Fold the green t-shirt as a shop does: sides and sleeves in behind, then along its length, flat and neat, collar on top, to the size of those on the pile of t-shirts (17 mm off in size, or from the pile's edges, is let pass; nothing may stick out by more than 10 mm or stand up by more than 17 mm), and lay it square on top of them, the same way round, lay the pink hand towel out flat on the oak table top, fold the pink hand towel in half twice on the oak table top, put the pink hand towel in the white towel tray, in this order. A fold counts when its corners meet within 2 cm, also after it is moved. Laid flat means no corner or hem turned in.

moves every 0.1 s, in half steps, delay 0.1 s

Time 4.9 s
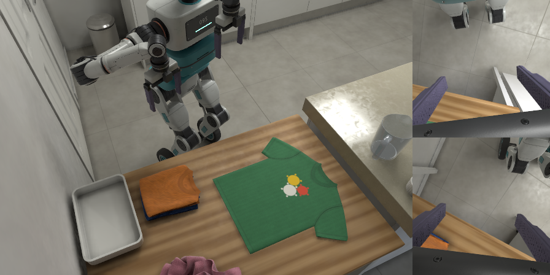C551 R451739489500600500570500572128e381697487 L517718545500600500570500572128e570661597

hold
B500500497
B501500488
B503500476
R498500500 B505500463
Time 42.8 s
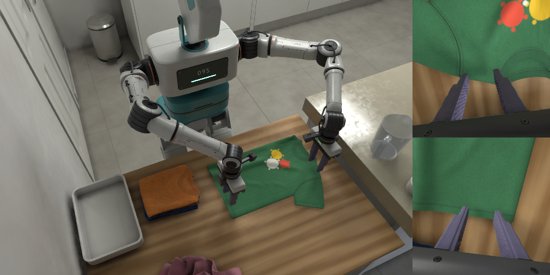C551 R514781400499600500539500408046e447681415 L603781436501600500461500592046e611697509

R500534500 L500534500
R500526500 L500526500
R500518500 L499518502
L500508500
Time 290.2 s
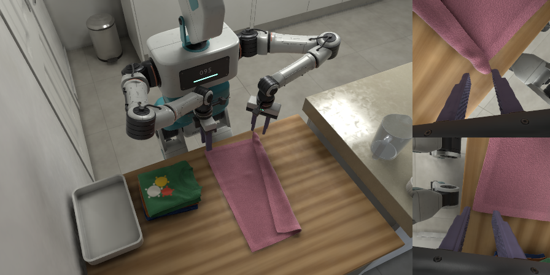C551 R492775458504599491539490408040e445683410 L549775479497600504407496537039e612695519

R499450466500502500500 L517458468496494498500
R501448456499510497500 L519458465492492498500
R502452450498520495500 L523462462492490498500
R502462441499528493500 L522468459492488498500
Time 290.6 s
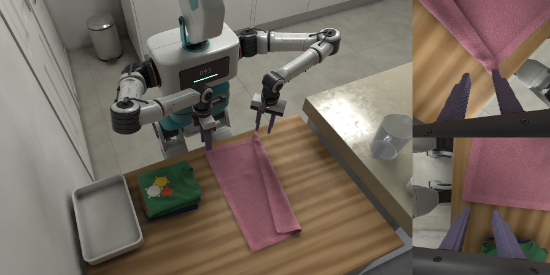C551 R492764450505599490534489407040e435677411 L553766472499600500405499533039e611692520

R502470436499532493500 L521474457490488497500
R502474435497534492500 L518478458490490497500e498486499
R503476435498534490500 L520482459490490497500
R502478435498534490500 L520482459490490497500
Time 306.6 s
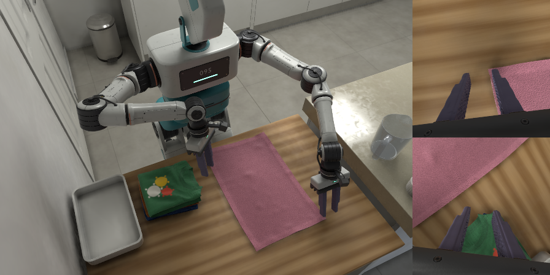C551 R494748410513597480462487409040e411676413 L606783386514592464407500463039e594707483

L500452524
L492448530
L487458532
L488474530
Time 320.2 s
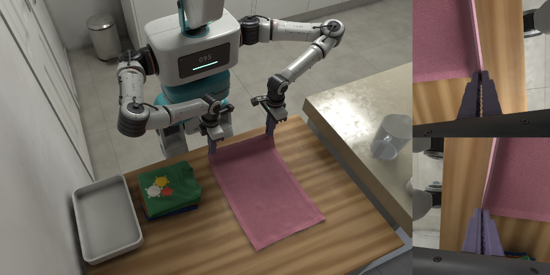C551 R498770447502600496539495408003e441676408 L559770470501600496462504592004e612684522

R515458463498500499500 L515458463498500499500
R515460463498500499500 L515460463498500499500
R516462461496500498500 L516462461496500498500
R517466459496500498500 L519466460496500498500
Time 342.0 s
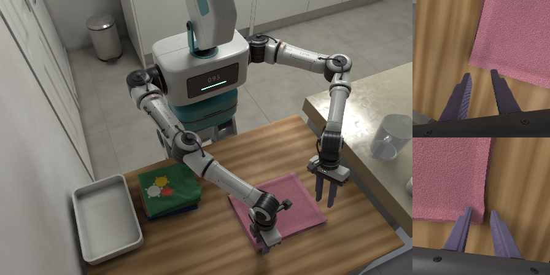C551 R541783354507600494539492408034e478705403 L600773390509595469433529569035e612694482

R493472501
R491462505
R488462506
R488470507500500500503
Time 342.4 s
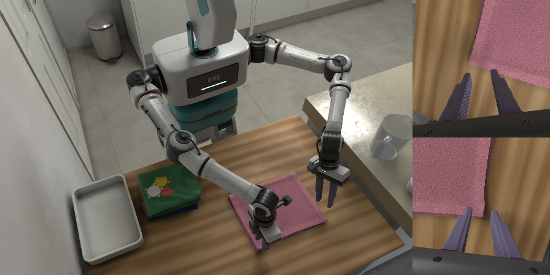C551 R540777354507600494539492408034e474701400 L600773390509595469433529569035e612694482

R493482505
R496494503
hold
hold
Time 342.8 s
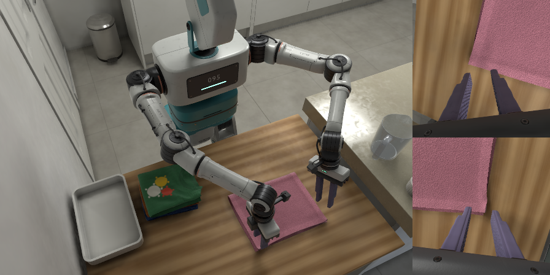C551 R538774355507600494539492408037e470697398 L600773390509595469433529569035e612694482

hold
hold
R499502506500506500500 L495500497500496500500
R495502511501512498500 L490500493499490502500
R490500517503520495500 L481502489499482502500
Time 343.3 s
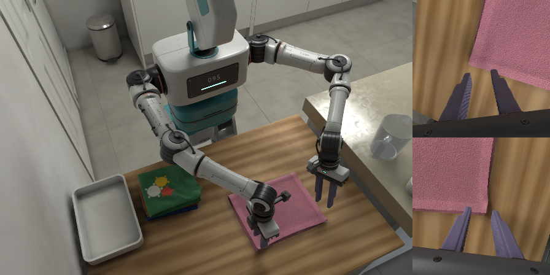C551 R538774356507600494536492407037e470697398 L599773389509595469432529567035e612694482

R488500525503526493500 L476502486499478502500
R488500530503530493500 L471502486499476502500
R485500531503532493500 L469502485498472504500
R484500532504532491500 L470504483498472504500
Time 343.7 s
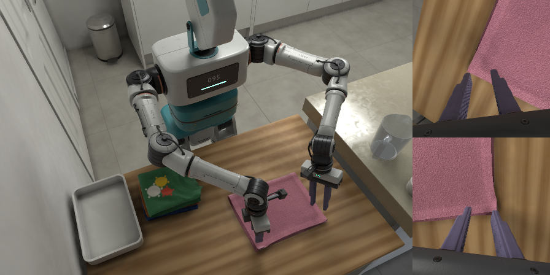C551 R535774361510599494516492402037e461695394 L594774387513595470421528554035e609694477

R484502532504532491500 L468504483499472502500
R484502532503534493500e464486492 L468502483499472502500
R486502533503534493500e465484494 L470502483498472504500
R486500533504532491500e465486494 L470502483498472504500
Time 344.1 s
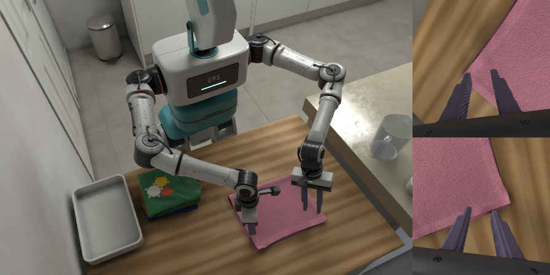C551 R532774368515599493491494401037e452693392 L587774383517595473410527536035e604694470

R484502532506532492500 L468504483498472504500
R484500532505534494500 L468502483499472502500
R485502531503534493500 L470502483499474502500
R485502531503532493500 L470502483496474503500
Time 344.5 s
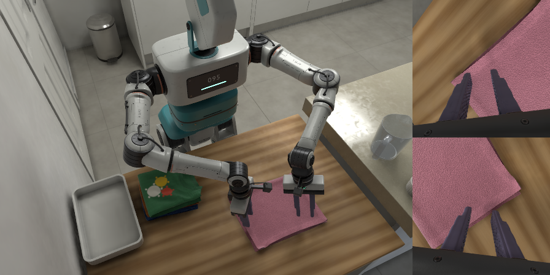C551 R529774376519598491467498406037e444690391 L580775379521595476404525516035e597695463

R484502532504532491500 L470502483496472503500
R484500532504534491500 L470502483499472502500
R484500532503534493500 L468502483498472504500
R485500531505532494500 L468504483498472504500
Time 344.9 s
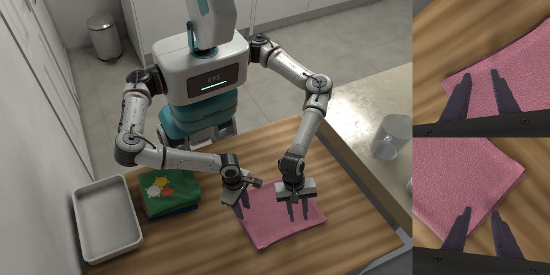C551 R525775383523597488444503417037e438689390 L574775375523595479403523495035e590696457

R486502533505532494500 L470504483498472504500
R484502532503534493500 L470502483499472502500
R484502532503534493500 L470500483499472502500
R485500531504532491500 L468502483498474504500
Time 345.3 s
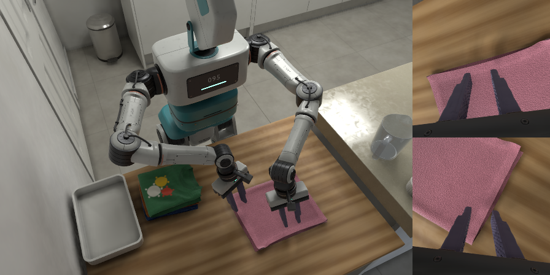C551 R522775390525596485426509433037e435688390 L567776372525595484406520474035e581698451

R485500531504532491500e488496501 L468504483498474504500
R487502532503532493500 L472504484499474502500
R489502528503528495500 L476502486497476501500
R490502520503522495500 L481500489497482501500
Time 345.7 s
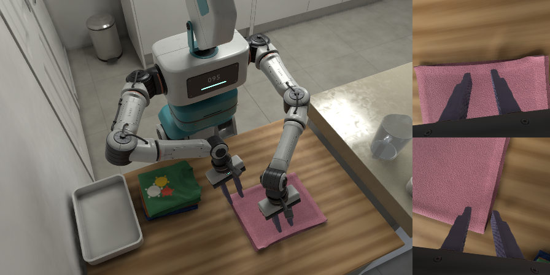C551 R519775396527594481413515453037e432687391 L561777368526596488412518455035e570700447

R493500514502516496500 L486500493499488502500
L493500497499494502500
hold
hold
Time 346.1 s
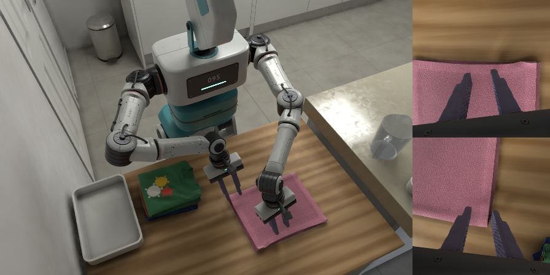C551 R518775399527594479409518462037e432688391 L558777367526596489416517448035e564701445

L500500500
hold
R502500501 L498500499 B500500498
R505500503 L495500496 B500500494
R507500503500498500500 L489500495500502500500 B500500490
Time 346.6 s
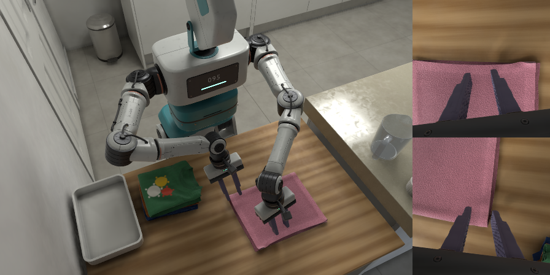C551 R518775399527594479409517462037e432688391 L557777366526596489416517449035e563701444

R508500502 L484500492 B500500487
R512500503500496500500 L484500492500504500500 B500500484
R517500506500494500500 L485500493 B500500481
R521500507500494500500 L487500494500502500500 B500500480
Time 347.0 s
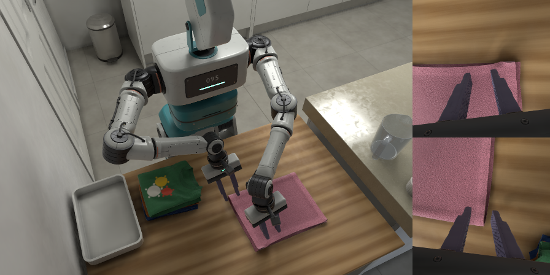C551 R516775398526594479409517463037e430688393 L548777362525596487413517454035e559701441

R523500507500494500500 L489500495500502500500 B500500479
R525500508500494500500 B500500479
R527500508501494498500 L496500499 B500500480
R527500508501492498500e525496501 L502500501 B500500482
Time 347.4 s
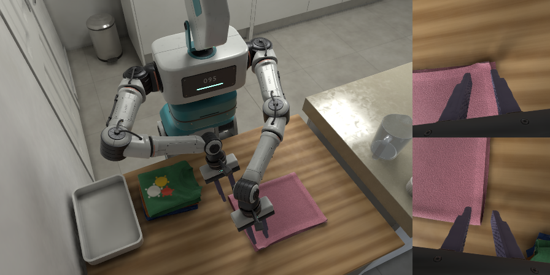C551 R514775398526594479408518465037e426689396 L536777357524596486409517462035e551701435

R525500507500492500500 L506500502 B500500484
R525500508500494500500 L510500501500498500500 B500500487
R521500507500494500500 L511500504 B500500491
R517500505 L517500505500498500500 B500500495
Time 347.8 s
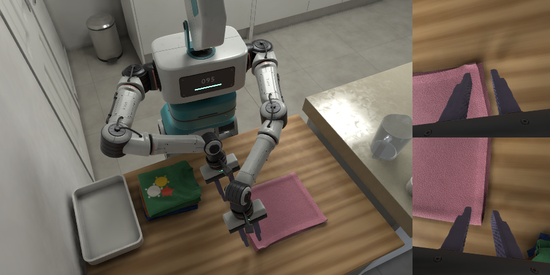C551 R515775398526594479408518465037e427688398 L532777356523596485408517464035e549701433

R515500505500496500500 L519500506500496500500
R513500504500496500500 L517500505500496500500
R510498503 L512500503
L506500502
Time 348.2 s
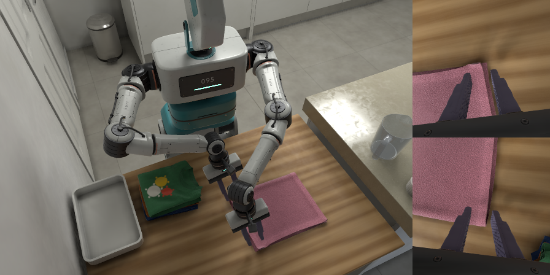C551 R517775399527594480409518462037e429689399 L535777357524596485409517463035e553701433

hold
hold
R500506500 L500504500
R500512500 L502510501
R500518500501500502500 L502516501501498502500
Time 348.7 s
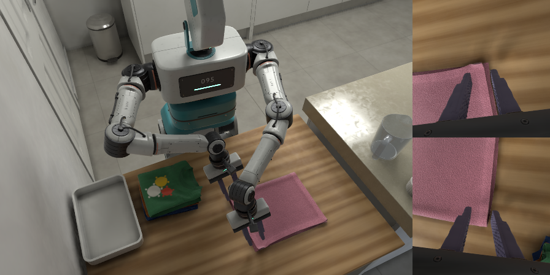C551 R518775399527594479409518462037e429689399 L535777357524596485409517463035e554701433

R500522500 L504520499
R500528500501500502500 L502522499501498502500
R501530498 L502524501
R501528498499500502500 L502526501499500502500
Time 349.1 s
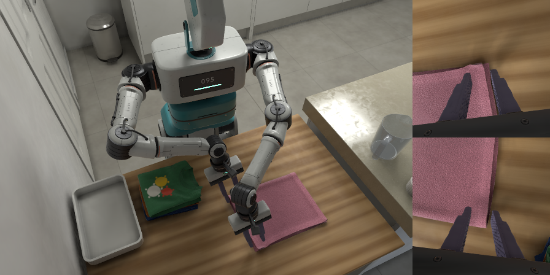C551 R518780399525595480409517462037e431692398 L536781357523596486409516462035e553703433

R500526500 L502524499499500502500
R500518500 L500520500
R500512500500500500494 L498514499500500500495
R504508501 L502508501
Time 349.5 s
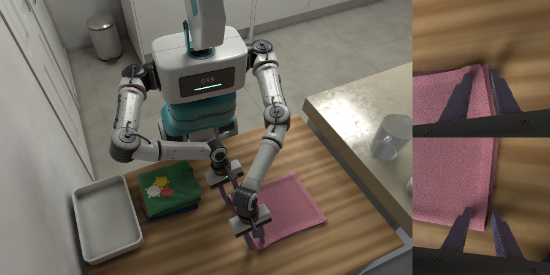C551 R518786399524595480409516462037e432695398 L536786357521597486409515462035e553706433

R506504502500500500489 L506504502500500500490
R505502504 L508502502
R506502502500500500495 L508502502500500500495
R506500502 L507502504
